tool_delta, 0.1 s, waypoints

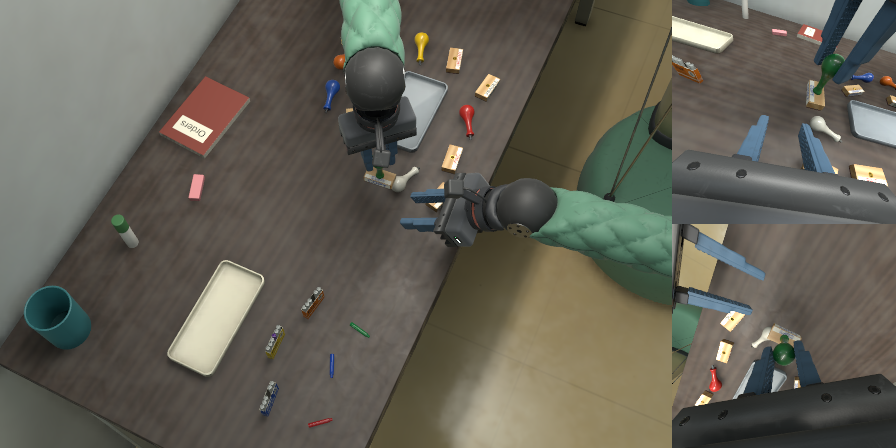R -15 1123 702, 0 100 -1, -96 0 -28, 27. L 40 1178 634, -78 55 31, 37 0 93, 41. Camera 2022, -7 88 46, 100 8 0

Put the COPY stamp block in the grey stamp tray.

R461471501500499499496 L499499499500500500500
